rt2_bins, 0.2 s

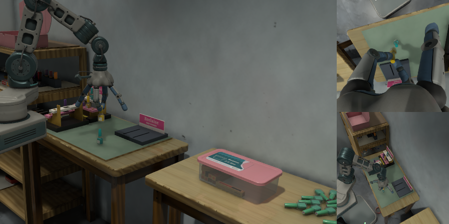R 416 -148 185, 1 -1 -100, 96 28 0, 8, tips 0 -13 156, 106 0 152, 0 13 157, -106 0 151. Camera -843 -1136 635, 85 45 -28, 48 -88 4

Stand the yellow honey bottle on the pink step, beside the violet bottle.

0 137 159 143 129 127 83 255 128 128 128 128 128 128 128 128 128 133 128 130
